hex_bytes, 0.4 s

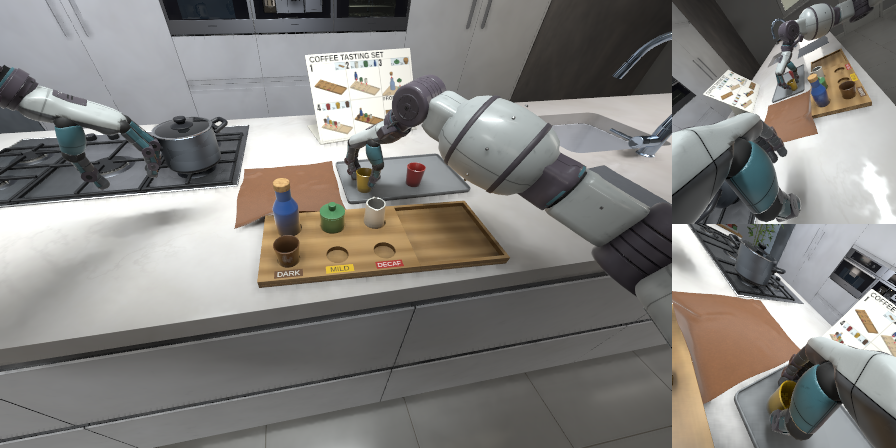R 76 392 633, 1 100 0, -65 0 76, 39, tips 22 27 153, 30 84 154, 6 89 154. L -425 281 466, 0 100 0, -82 0 -58, 64, tips 22 -16 153, 30 -101 154, 6 -100 154. Base. Head 0 42. Camera 1361, 0 67 74, 100 0 0

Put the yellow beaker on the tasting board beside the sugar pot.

7FE7FF700800800800CBE800800800800800800800800800800800800800800800768800800800800800800800800800800800800800800
